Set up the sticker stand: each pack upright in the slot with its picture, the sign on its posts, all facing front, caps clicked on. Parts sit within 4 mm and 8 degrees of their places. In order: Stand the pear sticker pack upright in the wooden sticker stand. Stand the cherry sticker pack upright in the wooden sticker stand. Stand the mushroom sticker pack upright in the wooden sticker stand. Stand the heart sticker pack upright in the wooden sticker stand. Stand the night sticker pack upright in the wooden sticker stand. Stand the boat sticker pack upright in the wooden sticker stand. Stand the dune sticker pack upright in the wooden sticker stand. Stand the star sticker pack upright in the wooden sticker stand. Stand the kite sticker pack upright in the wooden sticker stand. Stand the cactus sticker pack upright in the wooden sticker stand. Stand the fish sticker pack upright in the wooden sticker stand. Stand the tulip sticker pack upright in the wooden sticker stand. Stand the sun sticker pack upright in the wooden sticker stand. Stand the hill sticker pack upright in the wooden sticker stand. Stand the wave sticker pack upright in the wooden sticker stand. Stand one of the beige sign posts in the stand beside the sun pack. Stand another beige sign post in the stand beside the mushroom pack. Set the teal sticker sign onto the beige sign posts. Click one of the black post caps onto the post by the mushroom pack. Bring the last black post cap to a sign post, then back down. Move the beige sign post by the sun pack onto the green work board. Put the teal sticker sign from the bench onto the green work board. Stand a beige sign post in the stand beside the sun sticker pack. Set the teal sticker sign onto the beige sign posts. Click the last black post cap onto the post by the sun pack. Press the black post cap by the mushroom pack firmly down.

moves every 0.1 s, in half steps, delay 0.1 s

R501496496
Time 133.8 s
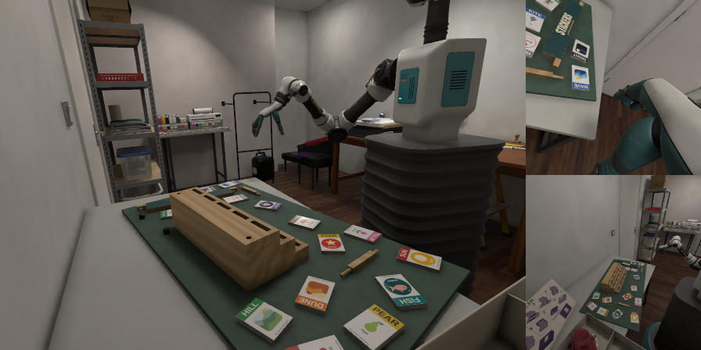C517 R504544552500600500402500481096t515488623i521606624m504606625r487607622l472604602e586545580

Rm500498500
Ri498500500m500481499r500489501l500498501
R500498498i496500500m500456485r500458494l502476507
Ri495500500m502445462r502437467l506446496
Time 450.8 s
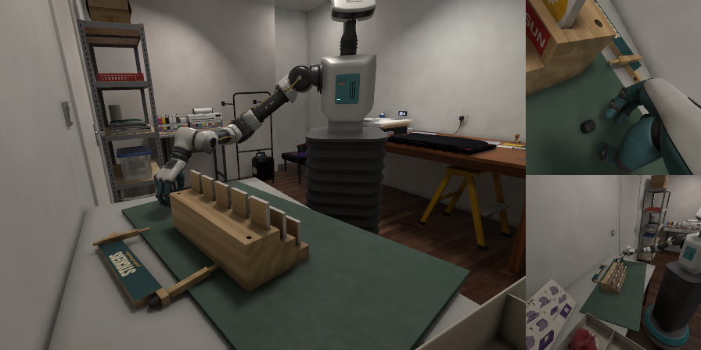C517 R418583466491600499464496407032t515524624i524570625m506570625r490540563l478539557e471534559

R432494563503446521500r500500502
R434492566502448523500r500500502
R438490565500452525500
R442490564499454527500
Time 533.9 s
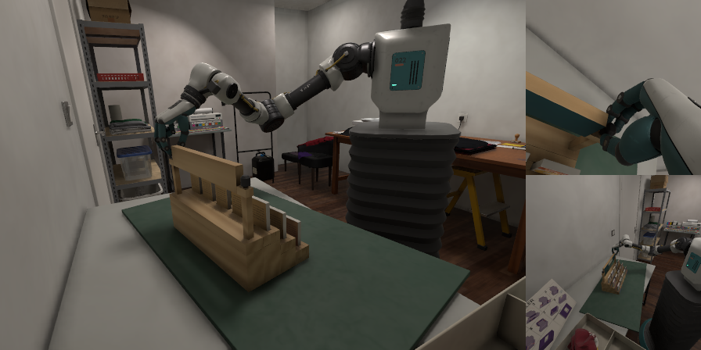C517 R435537438492600498415492447009t515534624i524560625m505557625r490543555l478542551e504522512

hold
R502496500
hold
R502500500t500518493i498489496m500491496
R502508499t500519492
R502516500
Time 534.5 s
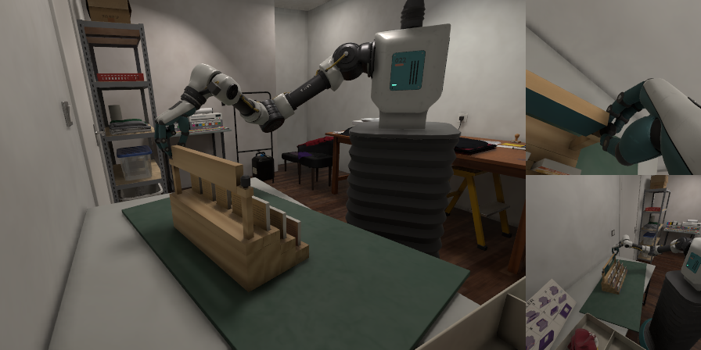C517 R435538438492600498415492447009t515535623i524559625m505557625r490543555l478542551e504522513

R504518499
R504518501t501520492i498488496m500490495
R502518500t501523491i497486495m500488495
R500510500t502526489i497485494m500487494
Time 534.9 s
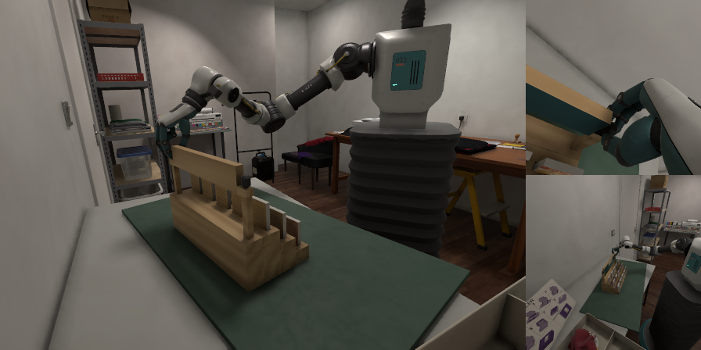C517 R435539438491600497416491447008t514535623i524559625m506557624r490543555l478542551e505523513

R502494500t503527488i497485494m500487494
R502486500
R502484499
R504484499
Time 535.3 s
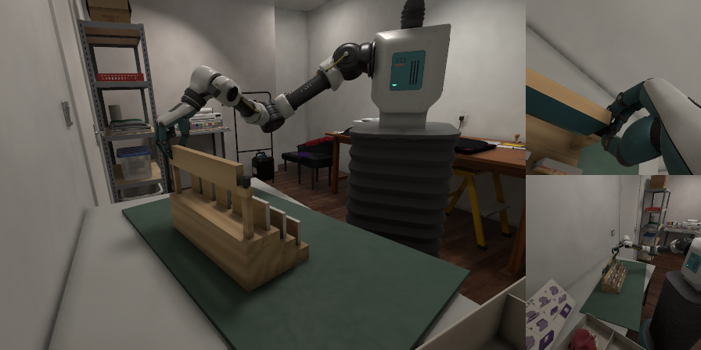C517 R435538438492600498415492447008t514535623i524558625m507557625r490543555l478542551e504522513

R506488500
hold
hold
hold
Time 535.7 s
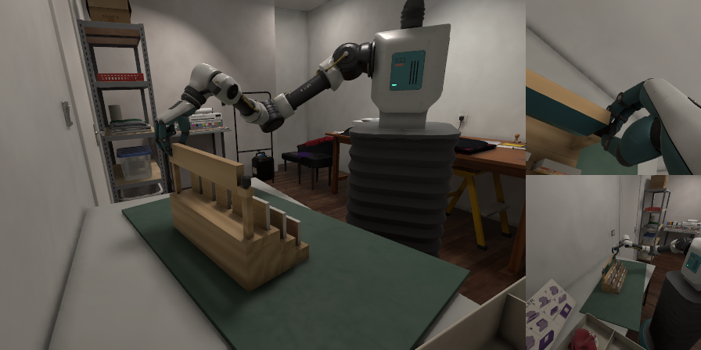C517 R435537438492600498415492447008t514535623i524558625m507557625r490543555l478542551e504522513

R502500500500502500500
R502504500500506500500t504527488
R504510501500508500500
R504508501500508500500
R504504501
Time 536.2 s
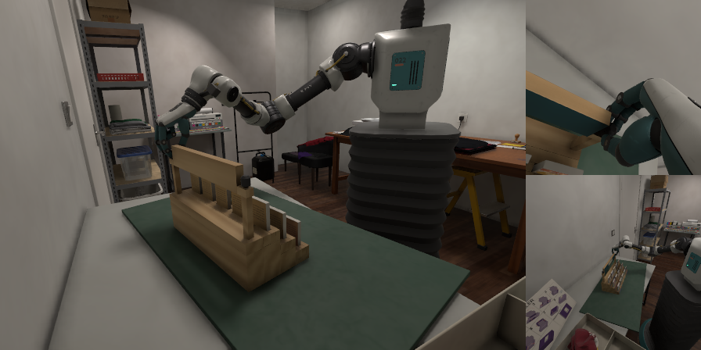C517 R435539438492600498413492451008t514535623i524558625m507557624r490543555l478542551e505523512

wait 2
Rt502514495i498493497m499493497
R502502499499500498500t500499500i500499500m500499500
Rt500498500i500502500m500502500
R502500500499500498500t500497500i500504500m500505500
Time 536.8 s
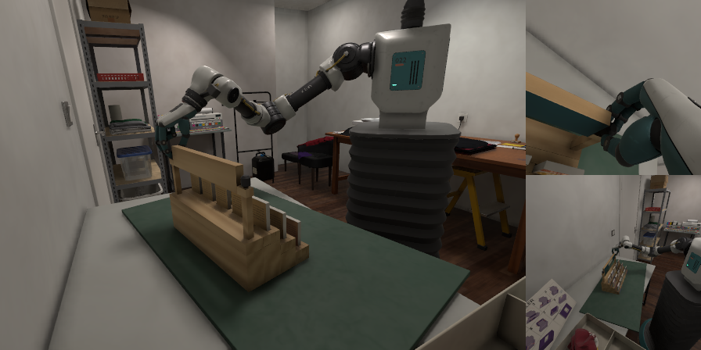C517 R435539438492600497413492452011t514532624i525559625m507558625r490543555l478542551e505523512

R504494501t500491500i500510500m500512500r500499502l500499501
R504482499t501490500i500511500m500513500r500498506l501497503
R510464494498498501500t501494501i499507501m500508501r500499505l501498506
R516446487498496501500r500499503l501499503
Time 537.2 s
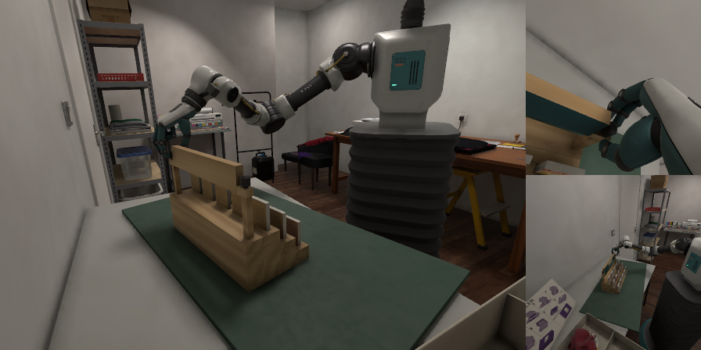C517 R435538438493600497413492452031t515524624i525569625m507570625r490541559l478540553e505522512

R526432472496492501500m499499500r500499505l500500502
R539428452496490501500i500499500r500499505l500500502
R558442426496484501500
R573466407496482499500
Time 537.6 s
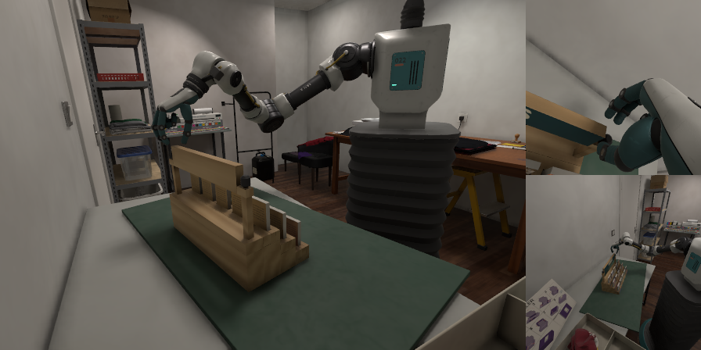C517 R441526432492599493416490447032t515524624i524570626m506570625r490540565l478540557e505523502

R583494393499480498500l500500502
R586510392503480497500
R588512390503480497500
R588502390503480497500l501500501
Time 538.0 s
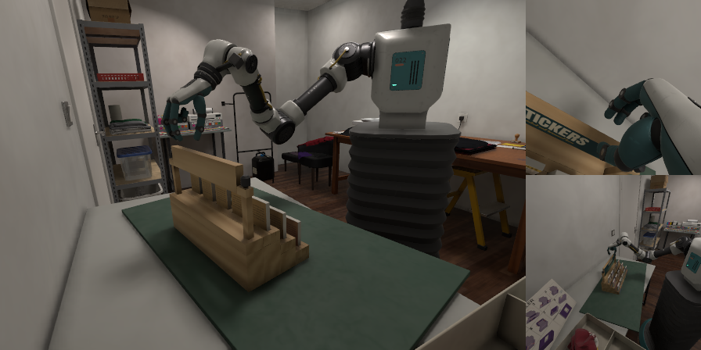C517 R456525412495600492423491437031t515524624i524570626m506570625r490540566l478540559e516531477

R588496390502480499500
R590496391502480499500
R591502395502480499500
R590506399504482499500
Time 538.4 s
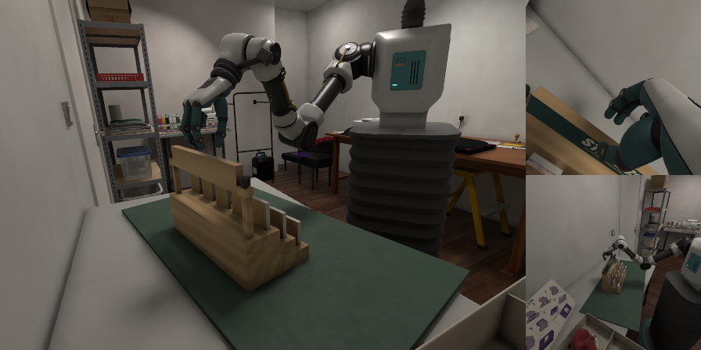C517 R475526388498600494433494426031t515524624i524570626m506570625r490540566l479540559e531530455

R581506411504484499500
R566506426504488501500
R546508450502490500500
R528512470
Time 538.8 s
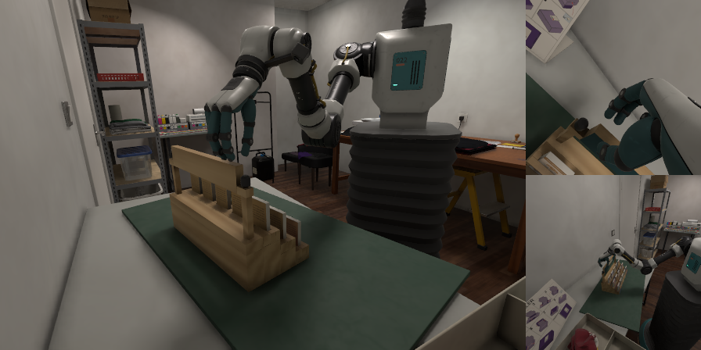C517 R487527374498600497440496420031t515524624i524570626m506570625r490540566l479540559e543527444

R513510489
R505508497500500502500
hold
hold
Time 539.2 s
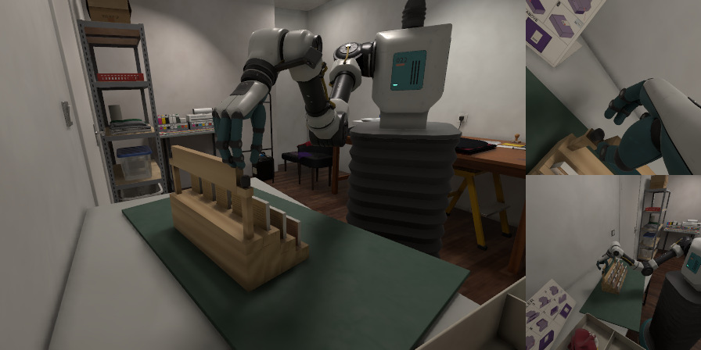C517 R489530372498600497441496419031t515524624i524570626m506570625r490540566l479540559e545527444

hold
R504500501
R504506501
R504514501
R502520500
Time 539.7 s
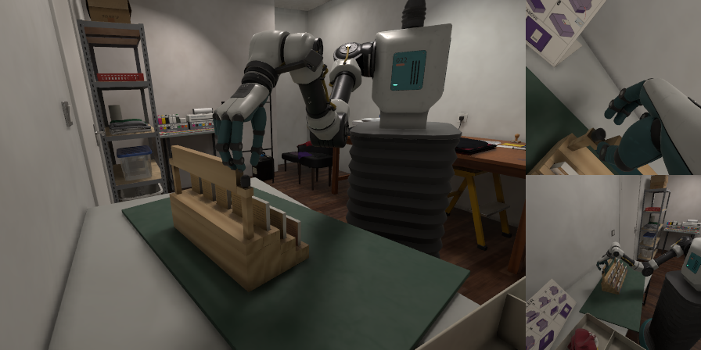C517 R489532371498600497441496419031t515524624i524570626m506570625r490540566l479540559e545528444

R501526502
R501526502
R504520501
R504510501
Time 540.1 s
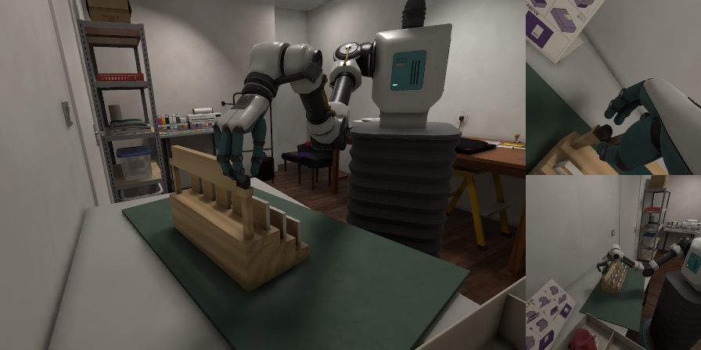C517 R489536372498600497441496419031t515524624i524570626m506570625r490540566l479540559e546531446

R504504501
hold
hold
hold
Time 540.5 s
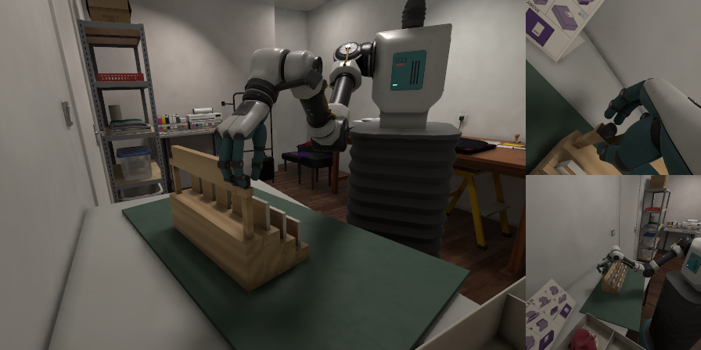C517 R489538372498600497441496419031t515524624i524570626m506570625r490540566l479540559e546531447

R502496500500500498500t500512500i500487500m500489500
hold
R502496500499498498500t500511499i500493499m500489500
Rt500505500i500496499m500495500
R503496503499500498500t500506498i499495499m500498499
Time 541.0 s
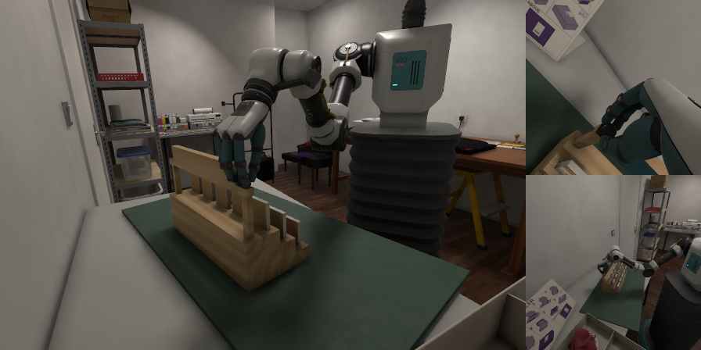C517 R489538371499600496442497419012t515533625i524560626m506560626r490540566l479540559e545531447

R503496503499500498500t502516494i498490497m500494496r500501498l500500498
Rt502524490i497488495m500491494r500500497
Rt502522491l501500497
R504498501501500502500t502517493i498491496m499492496r500500497
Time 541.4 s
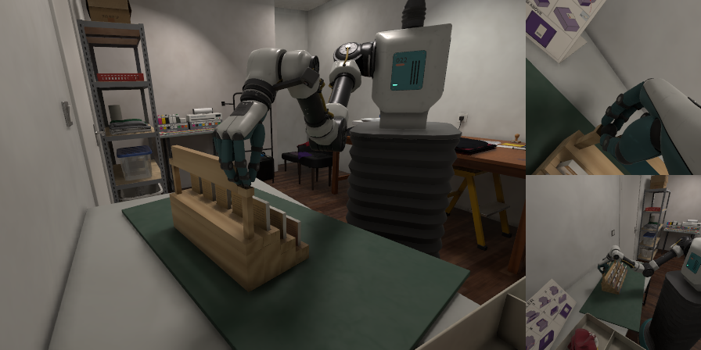C517 R489538372501600496442497419009t515535624i524558625m506560625r490540564l479540558e545531447

R504500501503502505500t502517494i498490497m499491496r500500497l501501498
R504500499503500505500r500500497l500500498
Rr500500497l500500498
hold
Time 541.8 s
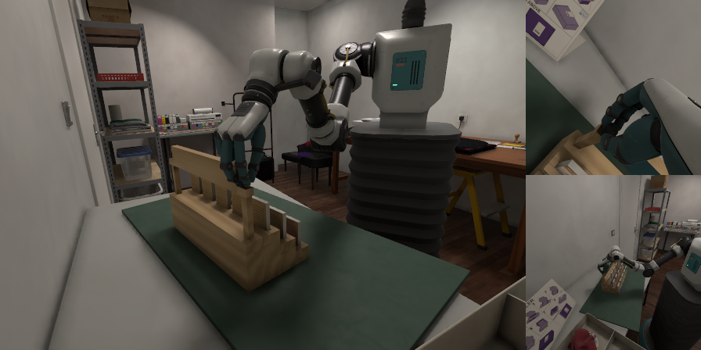C517 R489538371498600497442497419009t515535624i524558625m506560625r490540560l479540555e546531447

Rr500501497l500501498
Rt502518493i498490496m500490496l500501498
R504496501t503525489i497487494m500487494
R504492501t503529487i497485494m500485493r500501499l500501498
R504488501t503527488i497486494m500486493
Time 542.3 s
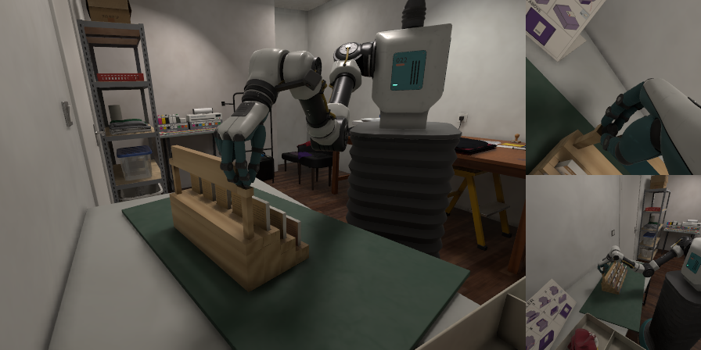C517 R489538371498600497442497419008t515536624i524557625m506560625r490541557l478541552e546531447

R502484500t502520492i497490496m499489495r499501499
R504484501m499489495r499501499
Rt502519493i497491497
R504492501t502518493m500490495r500501499
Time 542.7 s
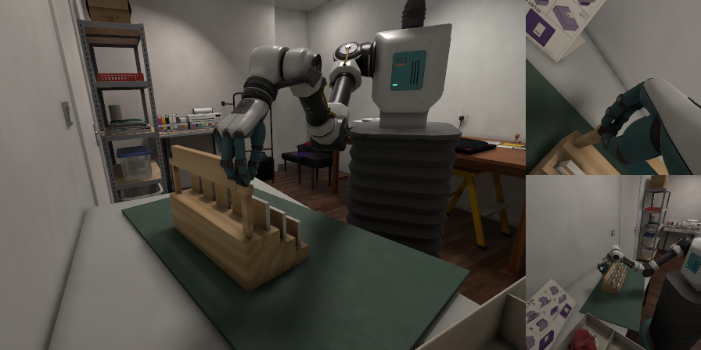C517 R489536371498600497442497419008t515535624i523557625m506560625r490542556l478542551e545530446

Rt502521492i498489496m500488495
Rt502523490i498487495m499487494
R501496502500502500500t503525489i497486494m499486493
R501500502500506500500
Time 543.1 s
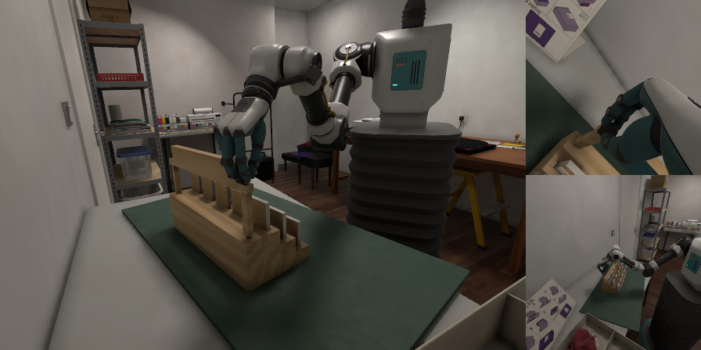C517 R489536371498600497442497419008t515536623i524557625m505560625r490543556l478542551e545530446

R504506501500510502500
R504510501500512502500t502525489
R504512501500512500500
R501506502500510500500
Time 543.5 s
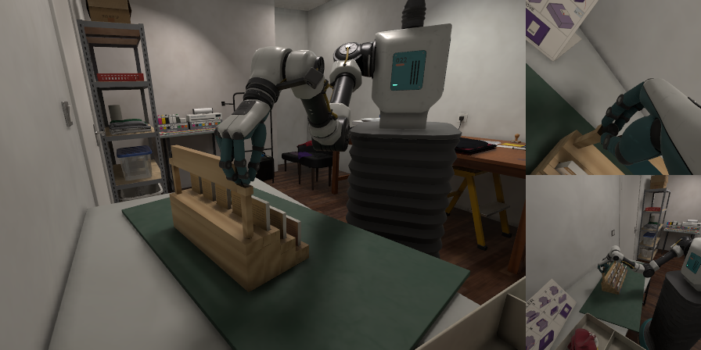C517 R489538371498600497436496423007t515536623i523556625m505560625r490543556l478542551e547531446

hold
hold
R504502501
hold
Rt501515495i499493498m501492497
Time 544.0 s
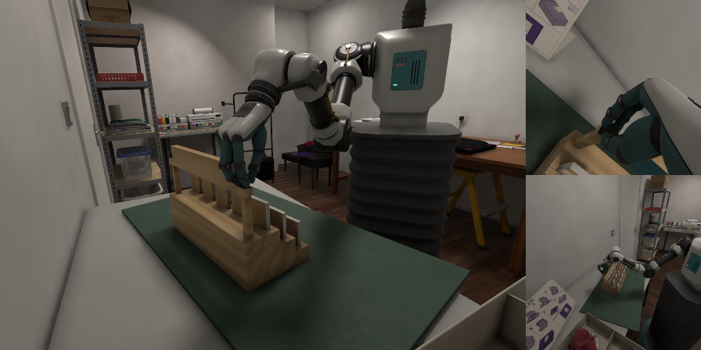C517 R489538371498600497434496425007t515536623i523556625m505560625r490543556l478542551e548531446

R503502503502500500500t500501500i500499500m500499500
Rt500498500i500502500m500502500
R504504501504500501500t500496500i500504500m499504500
R504500501t500491500i500511500m500509500r500499502l500499501
